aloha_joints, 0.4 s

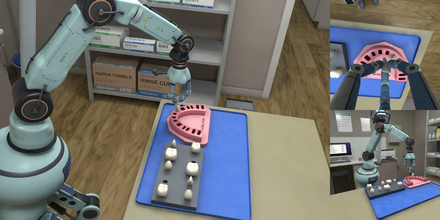R joints -17 23 93 -4 55 -30, 480 149 130, 0 -1 -100, 66 75 -1, 12, tips 0 -13 146, 13 7 146, -13 7 146. Torso joints 228. Base. Camera 246 -971 905, 13 80 -59, 99 -13 5
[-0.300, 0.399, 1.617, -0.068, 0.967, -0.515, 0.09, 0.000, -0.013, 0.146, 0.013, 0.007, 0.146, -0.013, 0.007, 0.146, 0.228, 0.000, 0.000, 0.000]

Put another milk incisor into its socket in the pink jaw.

[-0.308, 0.412, 1.621, -0.060, 0.951, -0.502, 0.00, 0.000, -0.005, 0.142, 0.003, 0.001, 0.140, -0.003, 0.002, 0.140, 0.228, 0.000, 0.000, 0.000]
